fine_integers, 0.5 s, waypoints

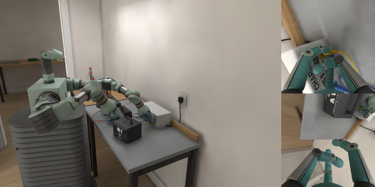R 445 -333 215, 57 10 -82, 81 13 57, 31, tips 0 28 102, 18 11 147, -18 11 146. L 701 -67 44, 51 -15 -84, -80 -43 -41, 18, tips 0 -28 102, 11 4 141, -11 3 141. Base. Camera 355 -1284 685, 20 93 -31, 98 -21 1
44484,-33338,21460,17292,20422,6469,3098,0,2830,10214,1796,1054,14672,-1847,1070,14648,70059,-6729,4396,-23964,15795,-7963,1824,0,-2824,10235,1124,359,14083,-1091,304,14057,0,0,0

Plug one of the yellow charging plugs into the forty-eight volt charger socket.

44547,-33302,21443,17289,20428,6451,3119,0,2817,10273,1776,1105,14627,-1870,1075,14649,71000,-6165,4161,-23946,15717,-7996,2378,0,-2815,10242,-1572,214,12529,1562,216,12525,0,-4,0
